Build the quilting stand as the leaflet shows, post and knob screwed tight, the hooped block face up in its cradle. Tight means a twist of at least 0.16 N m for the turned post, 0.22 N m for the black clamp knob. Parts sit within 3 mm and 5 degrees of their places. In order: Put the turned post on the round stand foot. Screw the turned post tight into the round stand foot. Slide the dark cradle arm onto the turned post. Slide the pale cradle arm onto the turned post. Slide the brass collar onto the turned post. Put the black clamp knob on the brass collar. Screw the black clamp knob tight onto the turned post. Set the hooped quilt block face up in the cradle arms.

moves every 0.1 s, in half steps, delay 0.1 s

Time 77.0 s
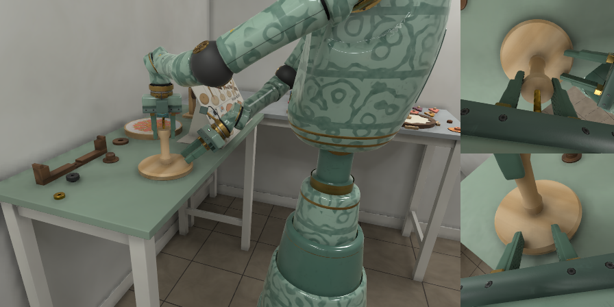C523 R467603483423557470463501593044e555548551 L452584478499600499598501520041e494522420

hold
hold
L500500500500496500500
L500500500500472500500
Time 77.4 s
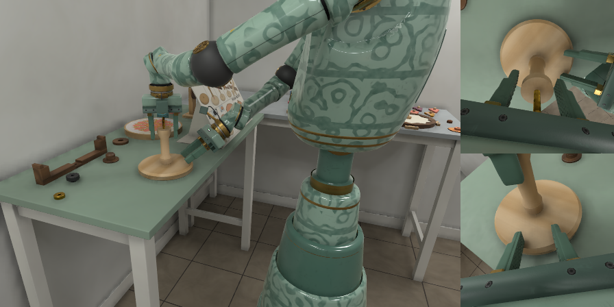C523 R467603483423557470463501593044e555548551 L452584478499600499598501520057e494522420

L500500500500446500500
L500500500500420500500
L500498500500402500500
L500498500500396500500
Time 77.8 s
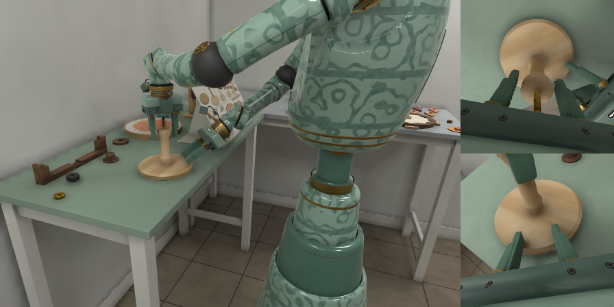C523 R467603483423557470463501593044e555548551 L452584478500600500578500563057e494522420

L500500500498394501500
L500500500498394501500
L500500500500392500500
L500500500500394500500
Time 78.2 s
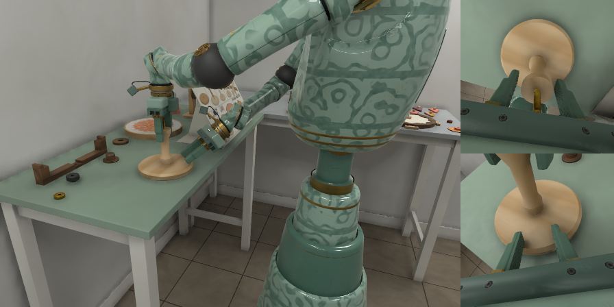C523 R467603483423557470463501593044e555548551 L452584478499600500508500600057e494523420

L500500500498392501500
L500500500498392501500
L500500500500394500500e500498500
L500500500500394500500
